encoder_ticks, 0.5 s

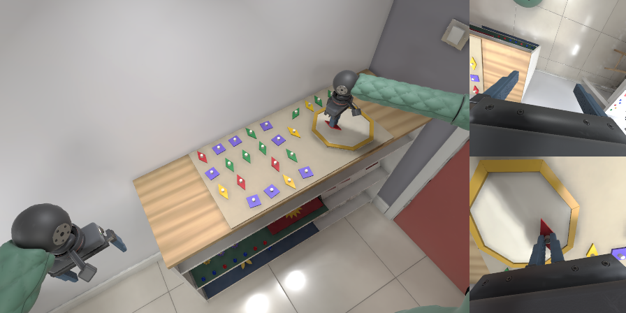R joints 46 65 -54 96 73 -86 18, 738 -535 73, 0 1 -100, -14 99 1, 11. L joints 82 72 -75 122 92 -97 49, 626 395 324, 0 0 -100, 0 100 0, 110. Torso joints 799. Base. Camera 264 186 990, 51 -26 -82, -55 -83 -8
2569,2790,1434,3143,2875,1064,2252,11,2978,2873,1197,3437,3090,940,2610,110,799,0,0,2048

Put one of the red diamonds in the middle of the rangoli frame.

2599,2777,1418,3055,2881,1076,2124,0,2980,2873,1198,3438,3092,939,2611,110,797,0,0,2048
